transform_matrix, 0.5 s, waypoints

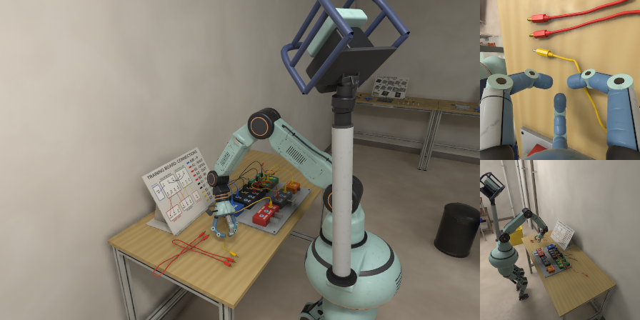R 392 116 865, -43 33 -84, 70 -46 -54, 23, tips 0 -19 133, 17 10 133, -17 10 132. Base. Camera -208 976 1661, 49 -78 -39, -85 -53 0
matrix: 0.568 0.704 -0.426 0.392 0.822 -0.462 0.331 0.116 0.036 -0.539 -0.842 0.865; gripper: 0.023; thumb: 0.000 -0.019 0.133; index: 0.017 0.010 0.133; middle: -0.017 0.010 0.132
base: 0.000 0.000 0.000

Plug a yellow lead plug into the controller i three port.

matrix: 0.613 0.650 -0.450 0.392 0.790 -0.503 0.350 0.116 0.001 -0.570 -0.821 0.857
